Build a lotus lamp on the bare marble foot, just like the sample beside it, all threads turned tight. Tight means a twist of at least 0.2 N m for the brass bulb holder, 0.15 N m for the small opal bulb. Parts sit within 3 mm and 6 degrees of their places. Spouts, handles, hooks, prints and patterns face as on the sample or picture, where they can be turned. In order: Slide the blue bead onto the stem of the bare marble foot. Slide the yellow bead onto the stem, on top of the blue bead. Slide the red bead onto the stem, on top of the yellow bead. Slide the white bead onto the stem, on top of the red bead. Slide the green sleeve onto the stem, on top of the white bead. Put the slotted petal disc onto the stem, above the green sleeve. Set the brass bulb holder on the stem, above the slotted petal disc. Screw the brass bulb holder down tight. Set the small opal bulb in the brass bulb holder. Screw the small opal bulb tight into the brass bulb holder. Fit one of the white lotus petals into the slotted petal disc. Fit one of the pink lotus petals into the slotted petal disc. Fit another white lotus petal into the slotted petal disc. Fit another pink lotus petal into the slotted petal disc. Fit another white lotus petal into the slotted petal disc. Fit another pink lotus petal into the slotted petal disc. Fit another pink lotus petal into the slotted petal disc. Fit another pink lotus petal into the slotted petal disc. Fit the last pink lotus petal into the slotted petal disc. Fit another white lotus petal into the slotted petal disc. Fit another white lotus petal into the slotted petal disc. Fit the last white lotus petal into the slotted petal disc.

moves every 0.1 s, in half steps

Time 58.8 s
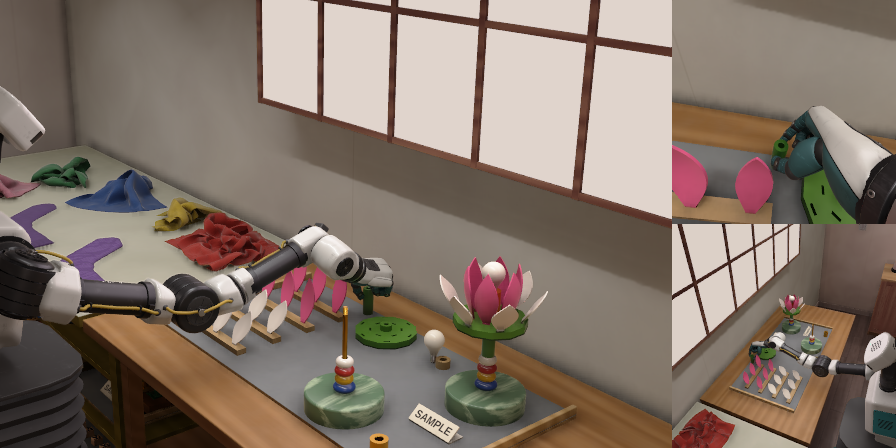C519 R520710748497586551588479542011t515527625i515563626m506543574r490540566l479539559e429686677

Rt501510497i502490496m500500498r500500498l500501498
Rt502517495i503484494m500500497r500500497l501500497
Rt501518495
Rt501518495i502485495m500500497r500500497l501501497
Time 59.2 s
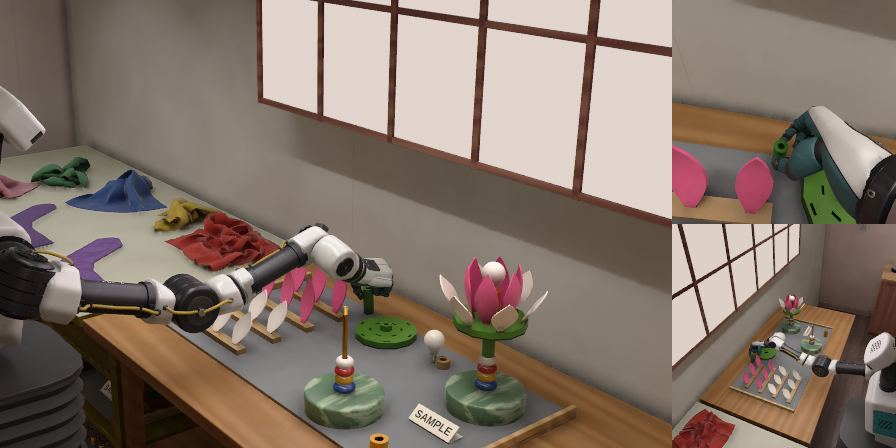C519 R520710748497586551588479542009t515528624i516561625m506544571r490540563l479539556e429686677

R496486499m500500497r500500497l501500498
R496468499m500500497l500500498
R496446489500498500500t502517495m500500497r500500497l500500498
R495430469502492500500
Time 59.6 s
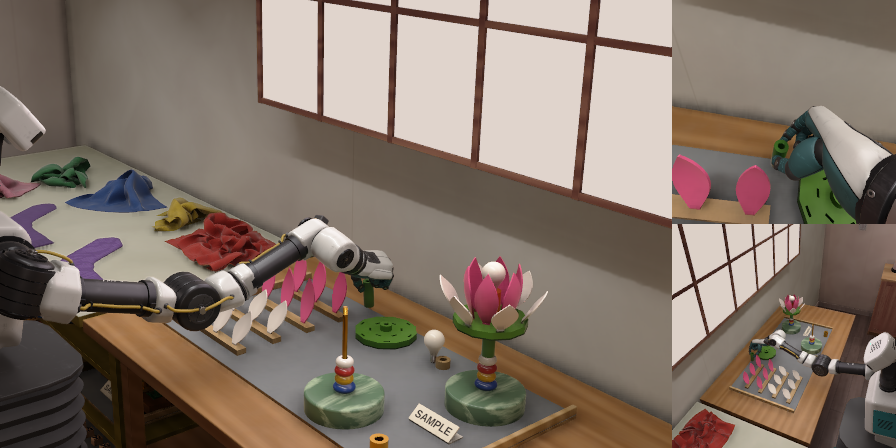C519 R520704747496586551588479543009t515528624i516561625m506544568r490540560l479539554e429685677

R495426442502486502500m500500497r500501497l500501498
R495430416502482502500
R494436400499480504500m500500497l500501498
R491440393497480504500
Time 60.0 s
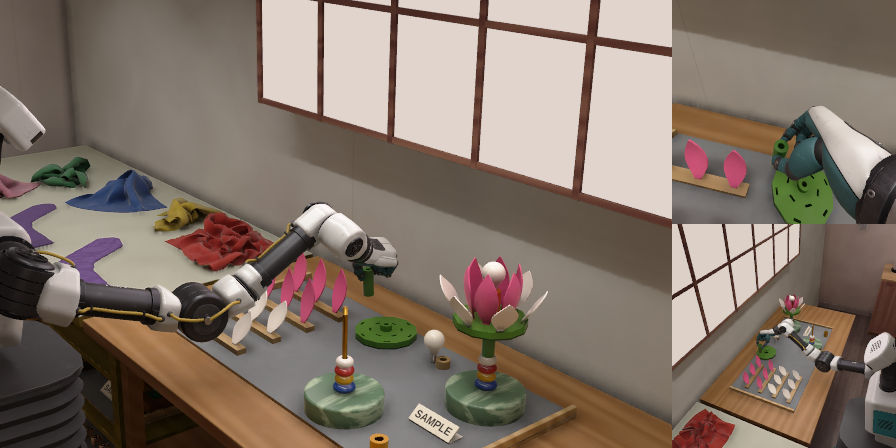C519 R519691730489586550583480552009t515528624i516561625m506544565r490541557l479541552e435686667

R489442393497480504500m500501498r500501499l500501499
R487444393500482502500
R487444391500484502500
R485444390498484502500r499501499l500501500
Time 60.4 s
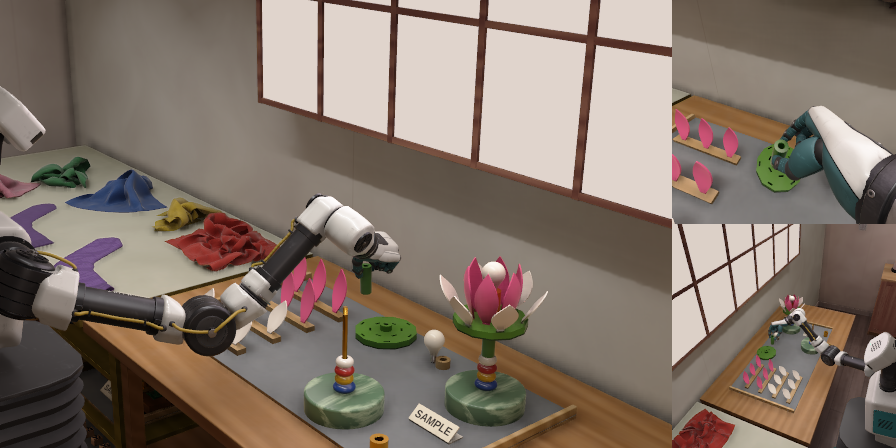C519 R517681709482586548577482562010t515528624i516561625m506545563r490542557l478541551e441686653

R485444390498484502500
R483446390498484500500
R483446392500486500500
R483446392500486500500
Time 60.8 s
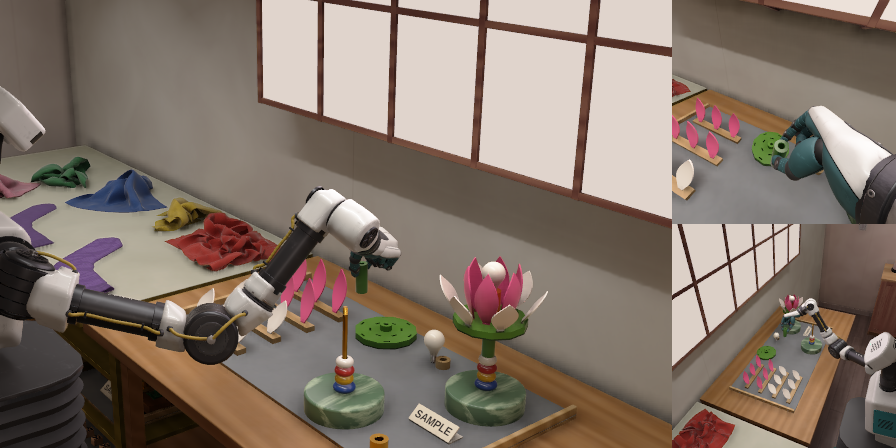C519 R514671688478587545570482569010t515528624i516561625m506545563r490542556l478542551e445682637

R481446392500488500500
R479446391500488500500
R479448391500488500500
R479450391500488498500
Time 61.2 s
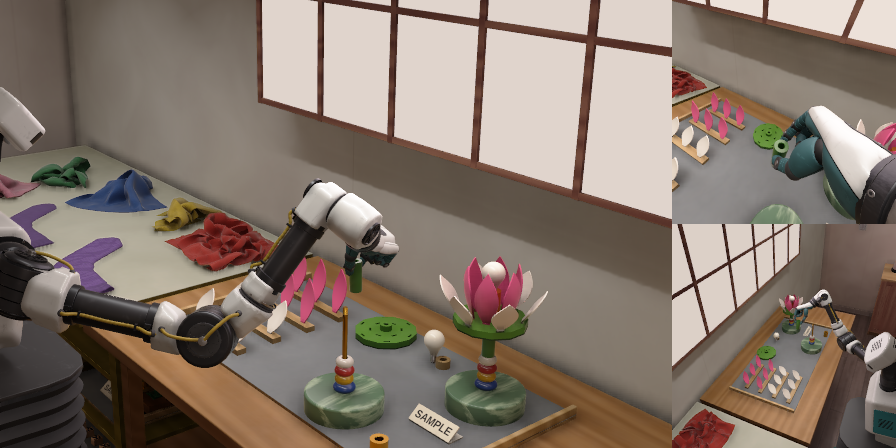C519 R510662666475587543564482575010t515528624i516561625m506545563r490542556l478542551e446676621

R477456391502488498500
R477464391502488498500
R479476405502490498500
R483490430502490498500
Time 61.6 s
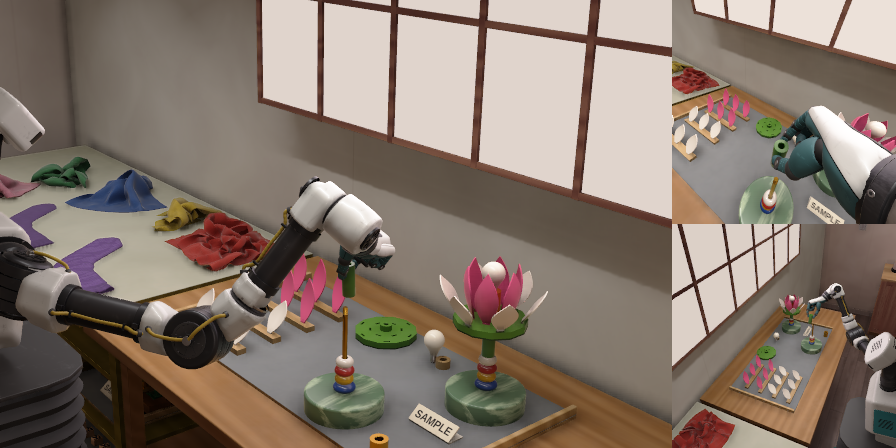C519 R506656646473587542558480579010t515528624i516561625m506545563r490542556l478542551e444669607

R488500460500492498500
hold
R494498497
hold
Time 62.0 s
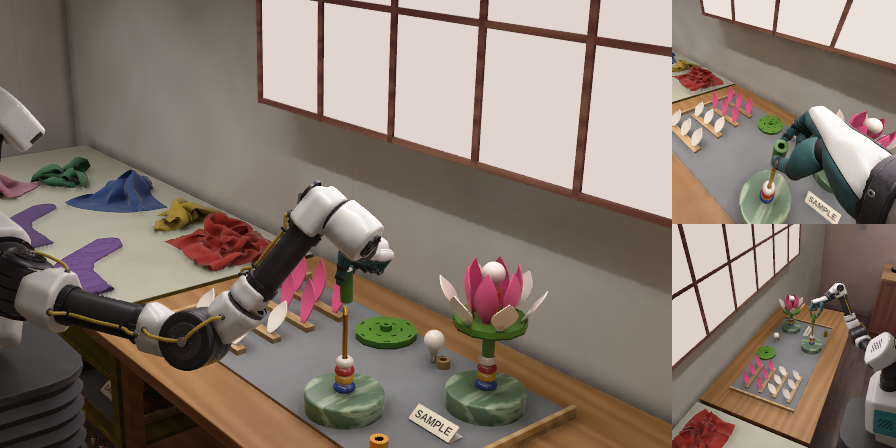C519 R506657643472587542556479580010t515528624i516561625m506545563r490542556l478542551e443668604

R496496499
hold
hold
R496502501495500503500
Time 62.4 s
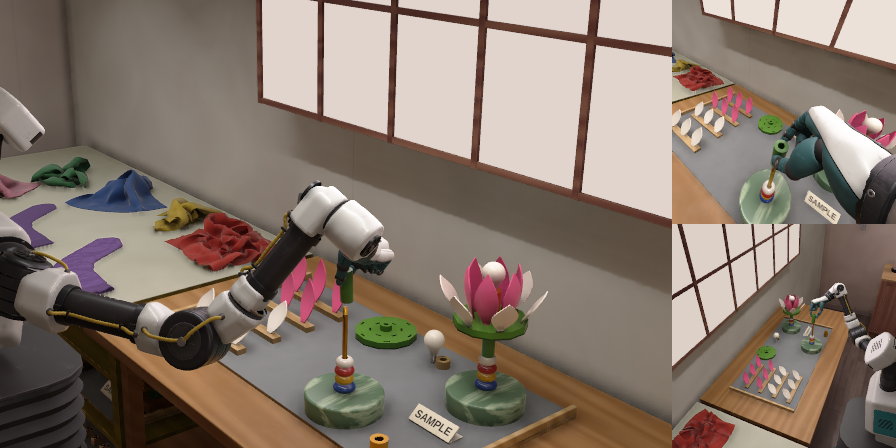C519 R506657642472587541556480580010t515528624i516561625m506545563r490542556l478542551e443668604

R495508503493500507500
R497512506493500507500
R497516504493500503500
R496520499
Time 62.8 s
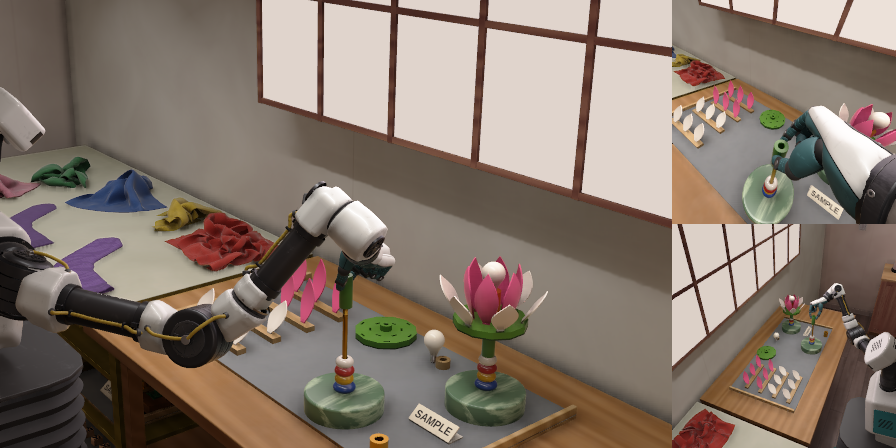C519 R506660643469587537556485581010t515528624i516561625m506545563r490542556l478542551e444669606

R496530499
R496550499
R496570501
R496582499
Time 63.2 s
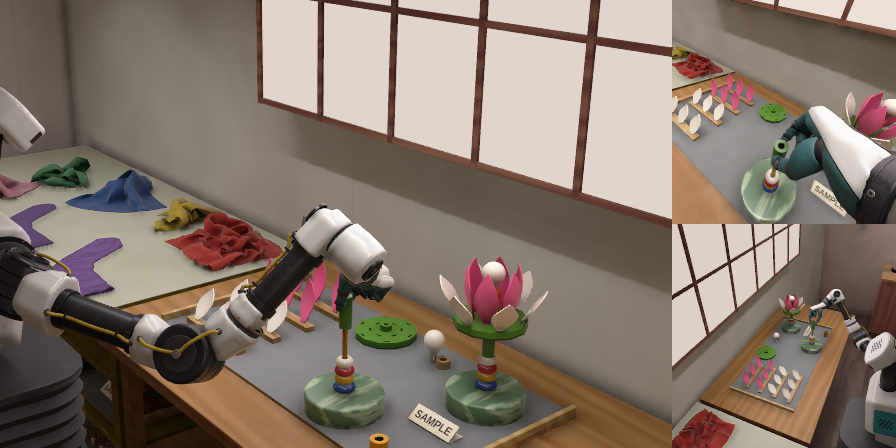C519 R506672643469588537556486581010t515528624i516561625m506545563r490542556l478542551e441674601

R496580499
R496566499
R496548501
R496524501
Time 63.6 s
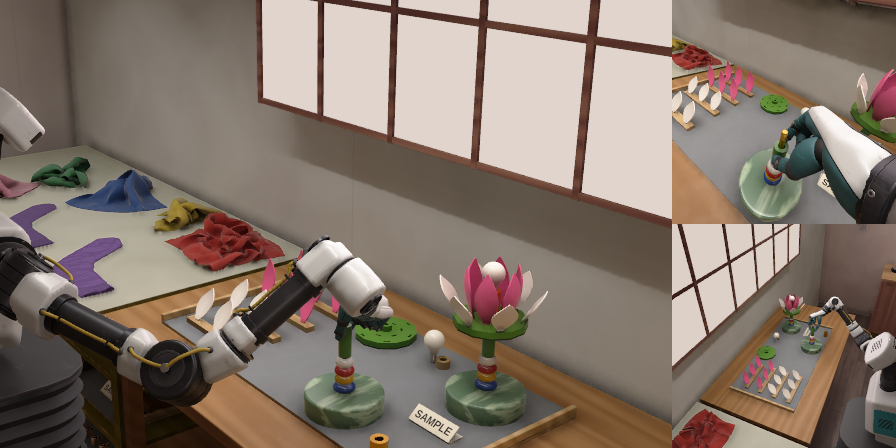C519 R506684643469588537556486581010t515528624i516561625m506545563r490542556l478542551e437680594

hold
hold
R496496499t502513497i502489497r500501500
R496494499t501505499i501496499r500501500
Rt500499500i500501500r500499500
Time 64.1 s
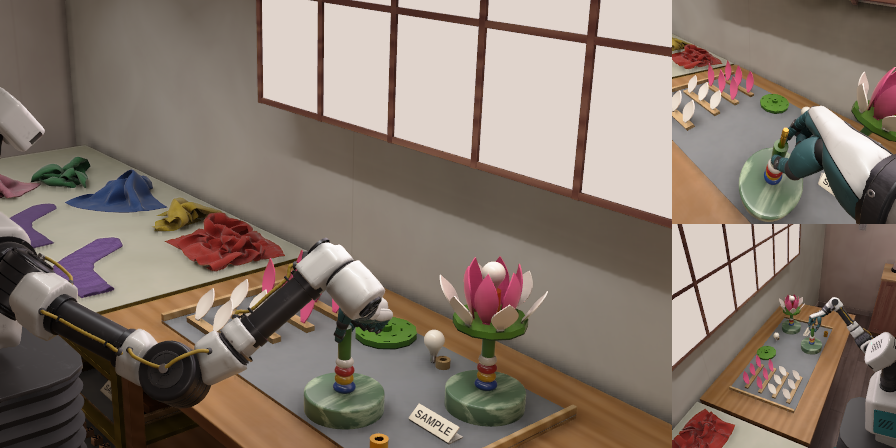C519 R506685643469588537557486581010t516528624i516562625m506545563r490543556l478542551e437680594

R498494500t499497500i499503500r500499500
R505484497t500495500i500505500
R511474492t499493500i499508500m500500502r500498503l501498502
R518466489t500497500m500499507r500499506l500499503
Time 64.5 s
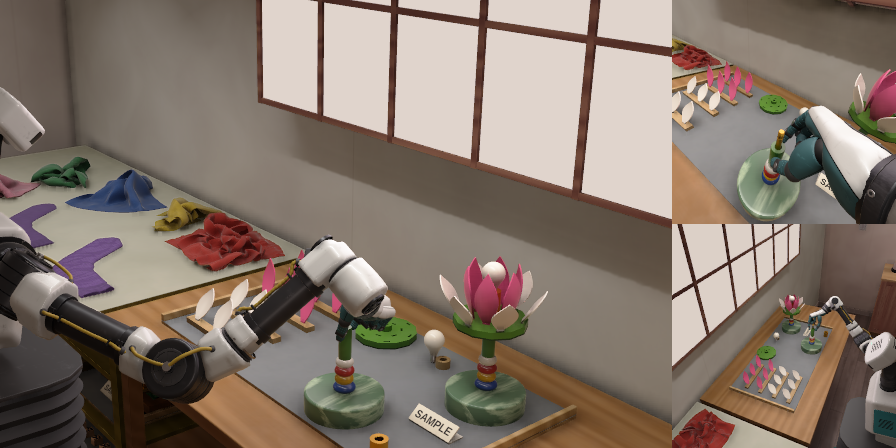C519 R507682642469588537557486581018t516523624i516567625m506545563r490541557l478542551e438679597

R516466488500500500500m500498508r500499506l500499504
R509476493t500501500i500501500m500499508l500499503
Rm500499504r500500502l501497504
Rm500500502r500500502l501498503
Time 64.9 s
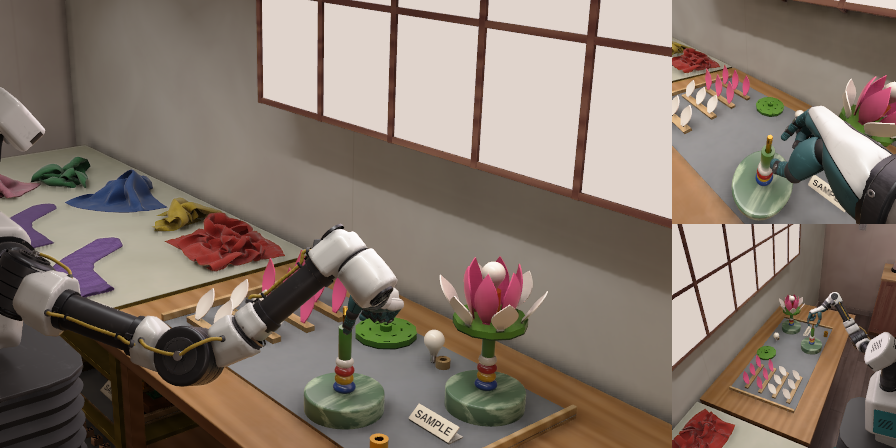C519 R510678640469587537557486581020t515522624i515572626m506543572r490540563l478540556e441676602

Rm500501502r500500502l501499503
Rr500500502
Rt500499500i500501500
Rt499492502i501510502m499501512
Rt499480502i502521502m498511533
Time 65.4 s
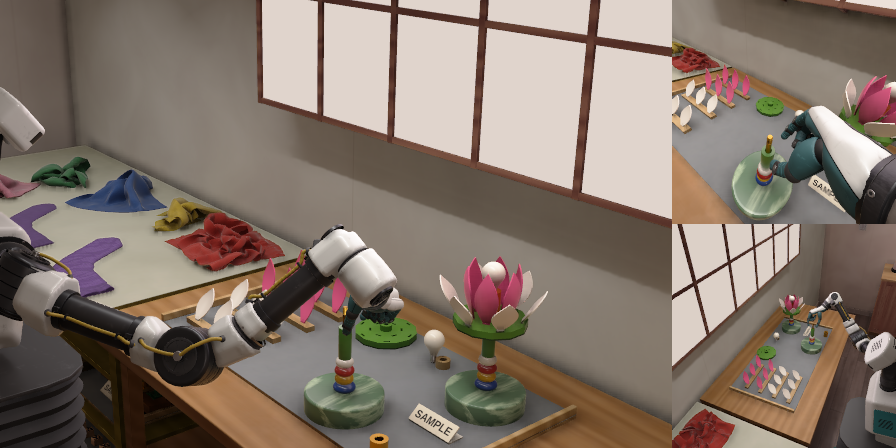C519 R510678640469587537557486581027t515518626i516577627m506543580r490540565l479538559e441676602

Rt500471499i505528499m498541547
Rt501473497i504522497m500555539r500500501
Ri507514497m502549520l500501501
Rt500492498m502529503
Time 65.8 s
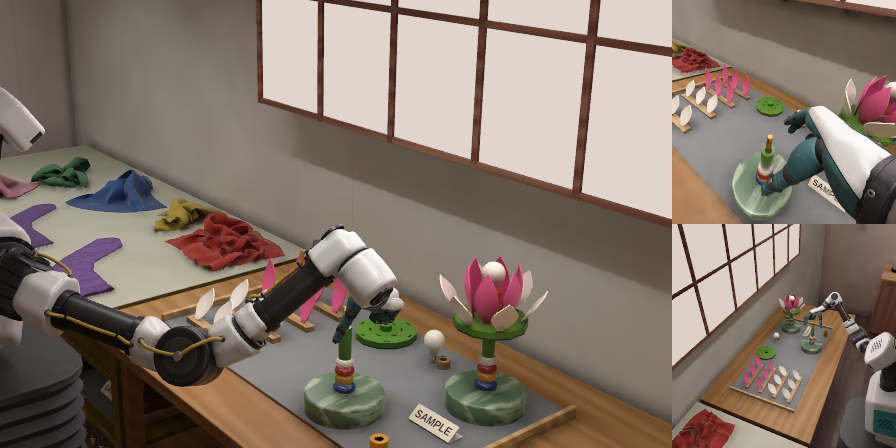C519 R510678640469587537557486581096t515489623i522604625m506598626r490540566l479539559e441676602

Rm501513499
hold
R499498492502506500500t500511501i500489501m500489500
R506502475504516503500t500512501i500488501m500488500
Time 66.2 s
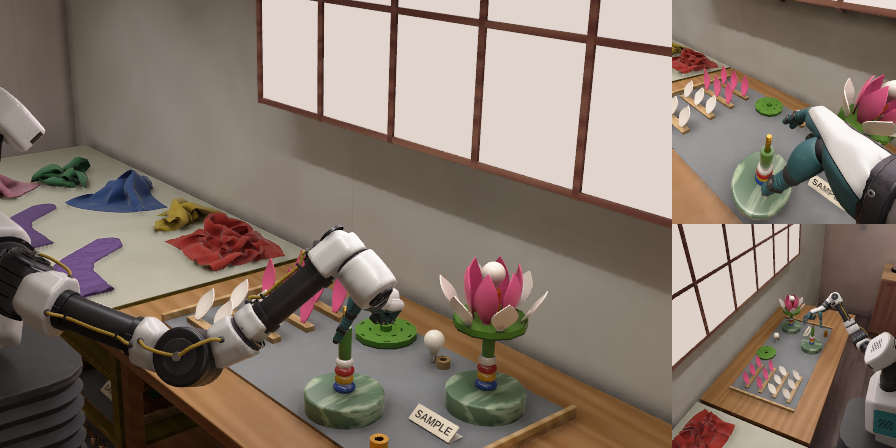C519 R511679639470587539559485580092t515493624i524599626m506600625r490540566l479539560e441676601

R514512448505532505500t500514501i500487500m500488500
R523522421507546507500t500512500i500490500m500488500
R524524415507548507500t500513500i500488500m500488500
R519516430507540507500t500513500i500488500m500488500
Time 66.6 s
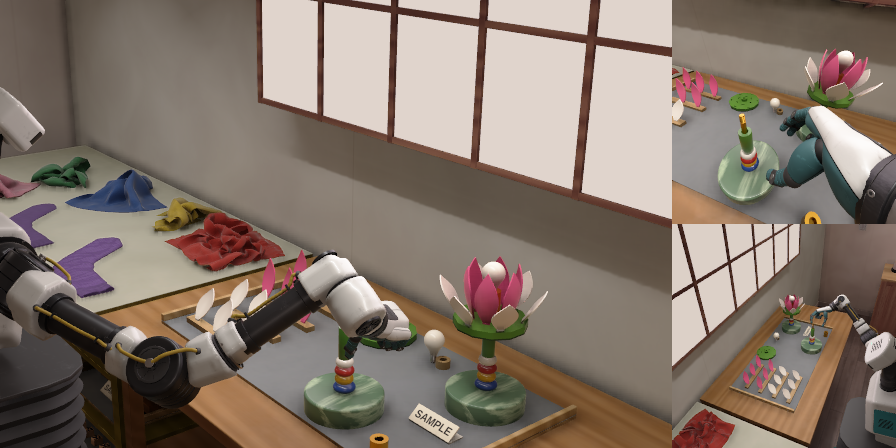C519 R516683626478584550579485560061t515509624i524584626m506585625r490540566l479539560e434675587

R511508459503526505500t500511500i500489500m500489500
R503502484t500504500i500499500m500498500r500500499l500500499
R498498498500504500500t500501500i500497500m500496500r500500499l500499500
Ri500498500
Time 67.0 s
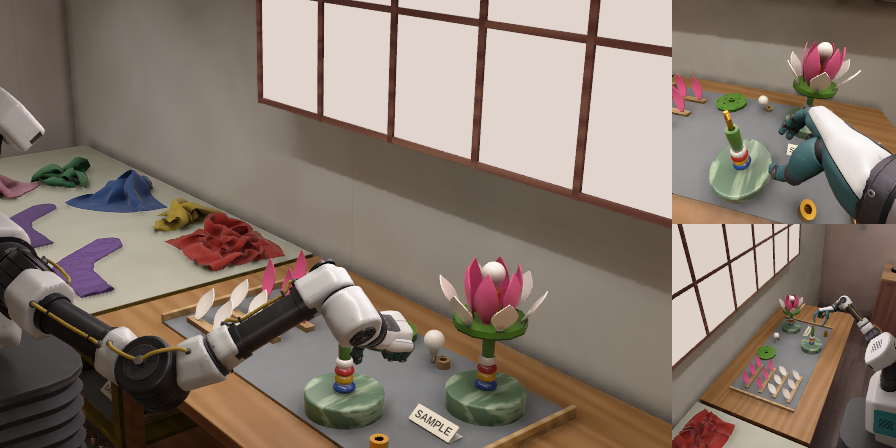C519 R517684622481583552584486553048t515515624i524578626m506578625r490540566l478539559e431673581

Rt500507499i499493499m500494499r500500499l500500499
Rt500503500i500498500m500498500r500500501l501500500
Rt500510499i500496499m500496499r500500499l501501498
R494496501t500498500i500502500m500501500r500500501l500500501
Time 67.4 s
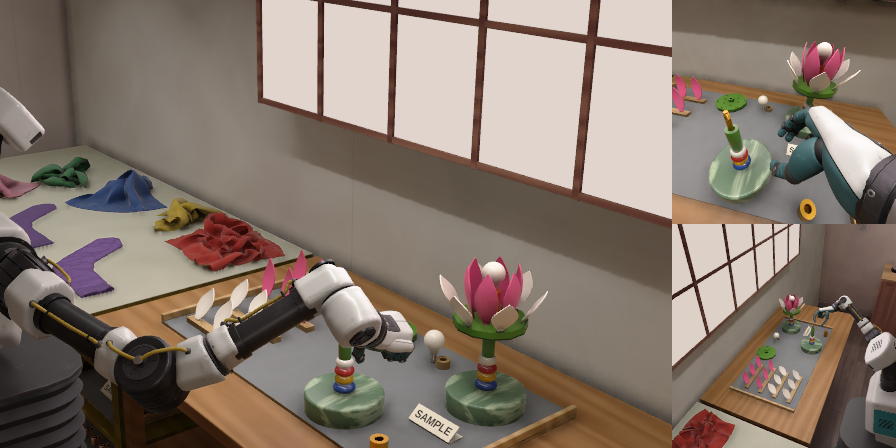C519 R517684622481583552584486553037t515522624i524573625m506574625r490540565l479539559e430673581

R492498501t500498500
Rl500500501
R494496499
hold
hold
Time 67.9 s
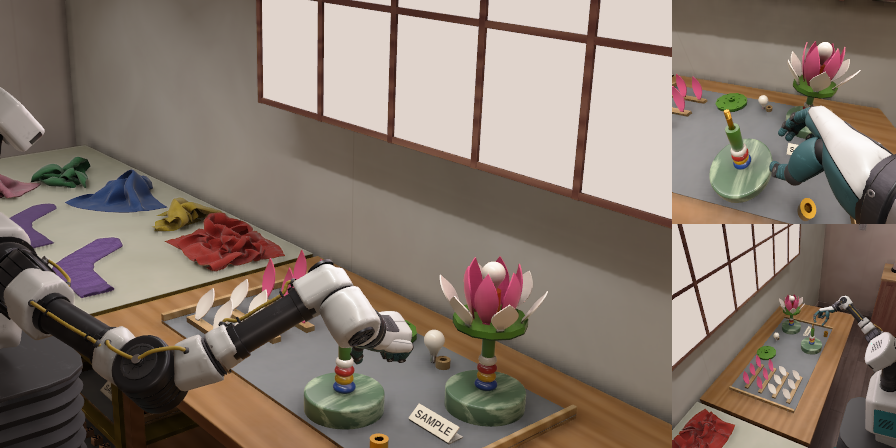C519 R517684622481583552584486553042t515518624i523575625m506575625r490540566l479539560e430672580

hold
R496496497
R494496489500502500500
R493496479498504502500
R491494466495508503500
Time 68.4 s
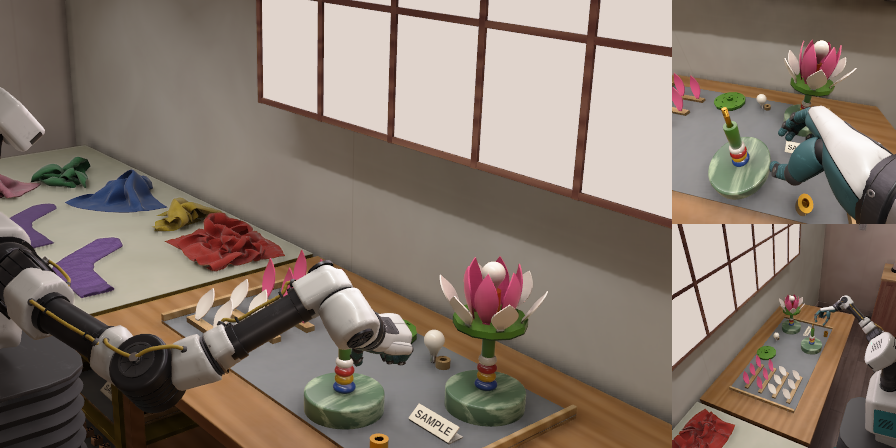C519 R517684619481583552585487551042t515518624i523575625m506575625r490540566l479539560e429671579

R489492456495510503500
R488488447495512503500
R487482441493512503500
R486474437491514505500
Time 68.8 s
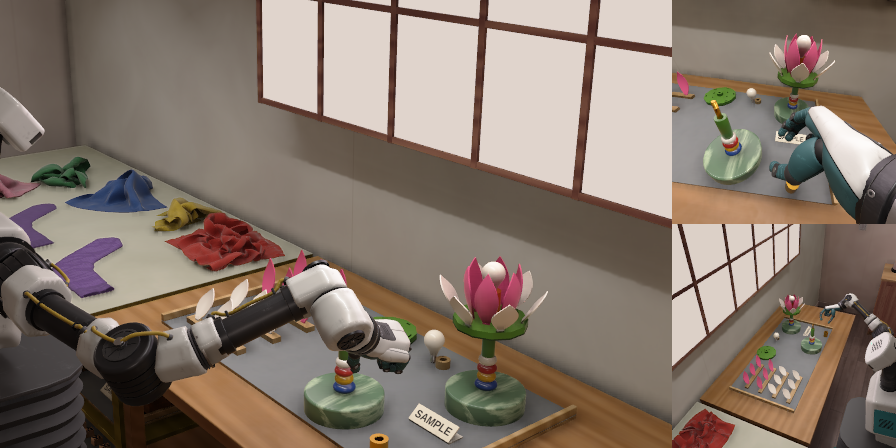C519 R516682609483585550589491545042t515518624i523575625m506575625r490540566l479539560e425664573

R486466437491516505500
R487458443489516502500e475430478
R487448451488516502500
R490440462486516500500e478410497
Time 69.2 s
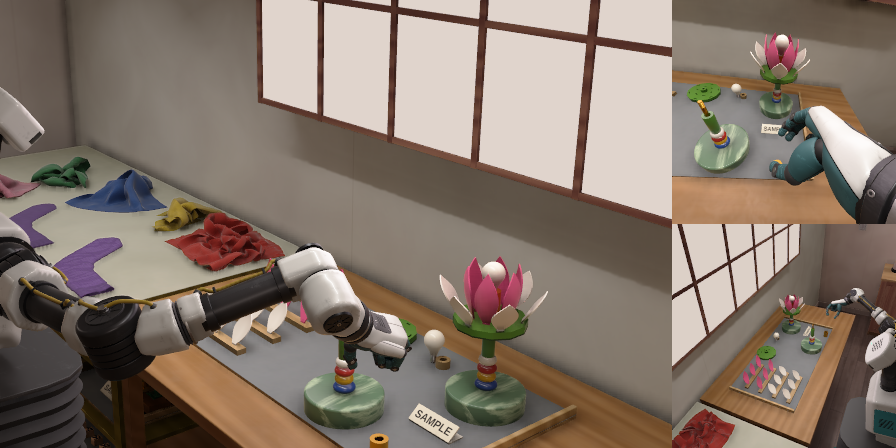C519 R515674598486588546593497535042t515518624i523575625m506575625r490540566l479539560e420651569

R494434477486514500500
R499428496484512497500
R502426514486510498500
R507428530486510498500
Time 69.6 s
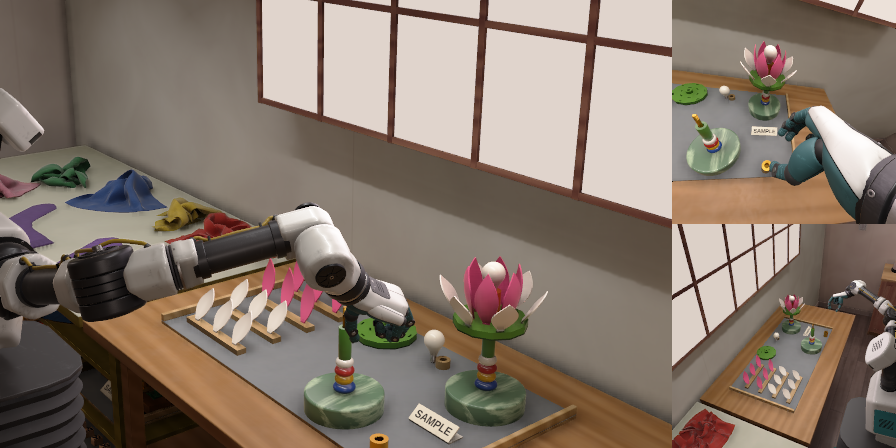C519 R516661597490592538596499528042t515518624i523575625m506575625r490540566l479539560e418631572

R511434546484508497500
R514442563485504496500
R514450575486502496500
R515460581488500496500
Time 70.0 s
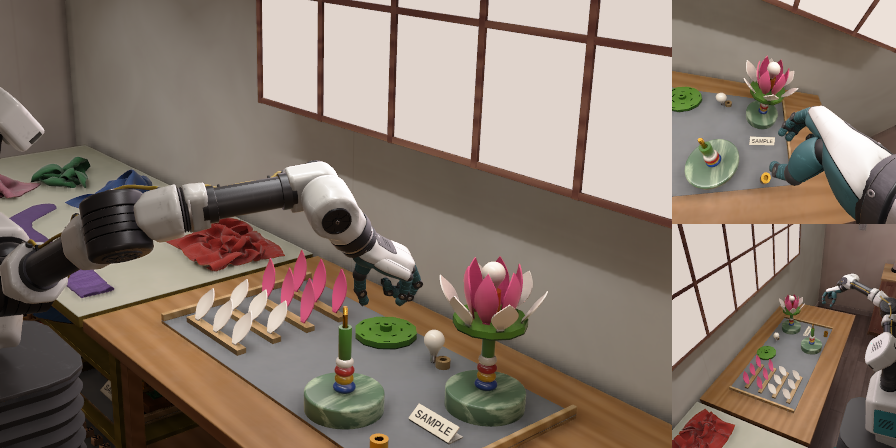C519 R520651609493596528597500525042t515518624i523575625m506575625r490540566l479539560e419614585

R515470583490500496500
R513480583490498496500
R509488580492498499500
R507492572494498499500
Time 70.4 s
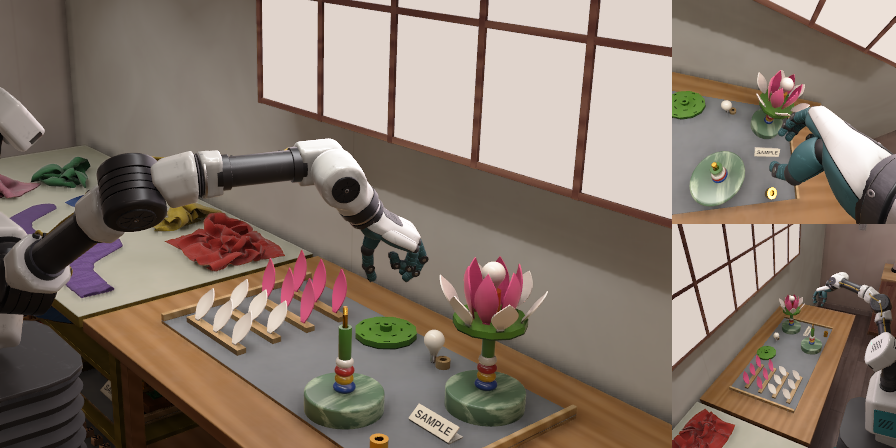C519 R523648625494597522596500527042t515518624i523576625m506575625r490540566l479539560e422606599

R505496559496498499500
R501498545
R499498530498498498500
hold
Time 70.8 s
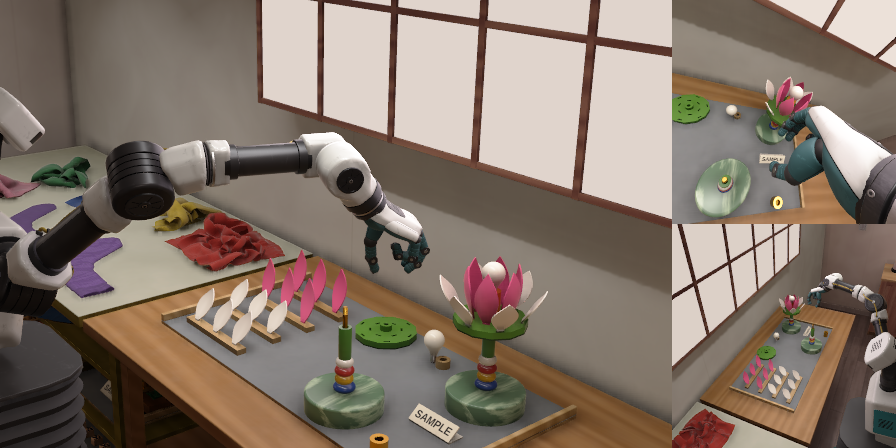C519 R524648633494598520596500528042t515518624i523575625m506575625r490540566l479539560e424604607

R495496505500500500500
hold
hold
hold
B500500504
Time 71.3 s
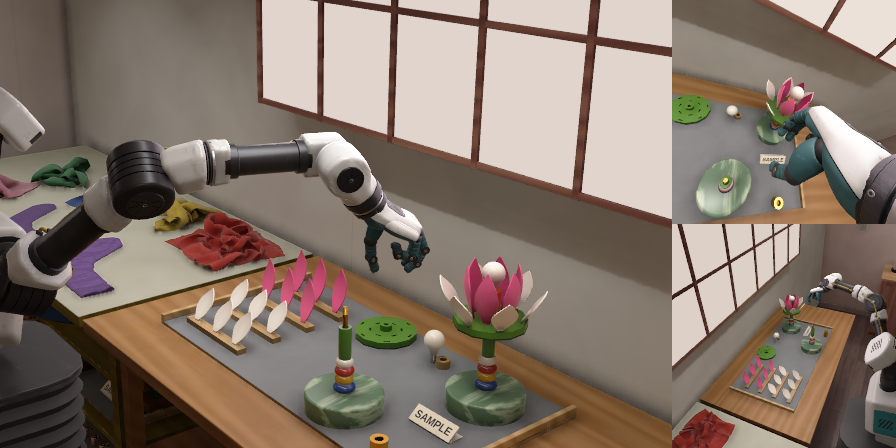C519 R524648633494598520596501528042t515518624i523575625m506575625r490540566l479539560e424604608

B500500516
B501499532
B501499548
R498498502 B501499559
